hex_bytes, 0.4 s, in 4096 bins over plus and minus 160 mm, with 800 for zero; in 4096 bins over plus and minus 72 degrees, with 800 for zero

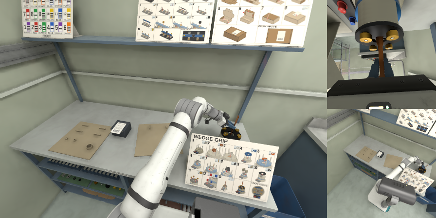R 463 590 622, 84 51 -19, 22 0 98, 12. Base. Head -77 36. Camera 780, 0 58 81, 100 0 0

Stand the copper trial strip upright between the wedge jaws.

7F88027FE7FC801802B96800800800800800
